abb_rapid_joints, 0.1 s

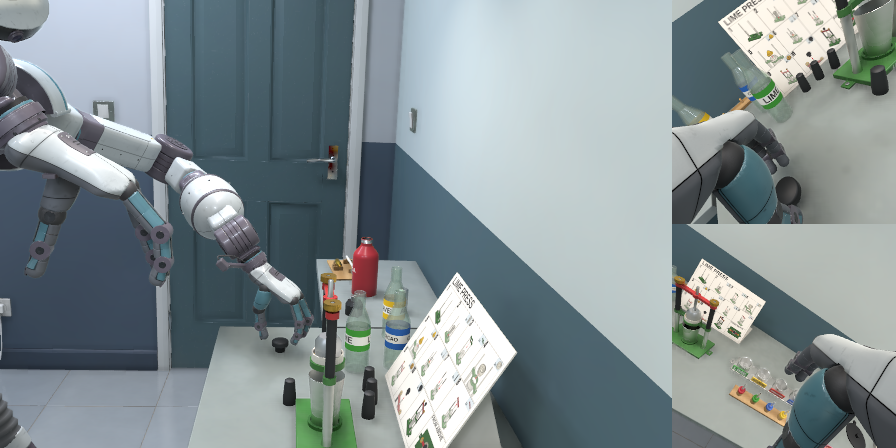R joints -2 65 59 129 79 -97 17, 432 -542 445, 0 0 -100, 100 0 0, 119, tips 21 -14 152, 30 130 154, 6 130 155. L joints 78 55 -88 115 31 -55 62, 639 172 46, 0 0 -100, -97 25 0, 56, tips 21 -20 153, 30 -96 155, 6 -96 155. Torso joints 511. Base. Camera 658 -1318 702, 7 97 -25, 100 -6 4
T_ROB_R: MoveAbsJ [-1.5,64.7,58.5,129.1,78.8,-97.4,16.8], vmax, fine, tool0;
T_ROB_R: g_MoveTo 119.0;
T_ROB_R: Set_thumb [21.3,-13.6,151.9];
T_ROB_R: Set_index [30.0,129.6,153.6];
T_ROB_R: Set_middle [5.7,130.3,154.5];
T_ROB_L: MoveAbsJ [77.9,55.3,-88.1,114.9,30.6,-54.6,62.1], vmax, fine, tool0;
T_ROB_L: g_MoveTo 55.9;
T_ROB_L: Set_thumb [21.3,-19.8,153.1];
T_ROB_L: Set_index [30.2,-96.1,154.9];
T_ROB_L: Set_middle [5.6,-96.1,154.7];
Set_torso [510.5];
Set_base [0.0,0.0,0.0];

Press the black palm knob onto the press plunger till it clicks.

T_ROB_L: MoveAbsJ [76.8,54.9,-88.1,113.8,29.5,-53.7,62.3], vmax, fine, tool0;
T_ROB_L: g_MoveTo 50.0;
T_ROB_L: Set_thumb [21.8,-26.0,152.6];
T_ROB_L: Set_index [30.2,-92.1,154.4];
T_ROB_L: Set_middle [5.6,-94.0,154.2];
Set_base [-0.1,0.0,0.0];
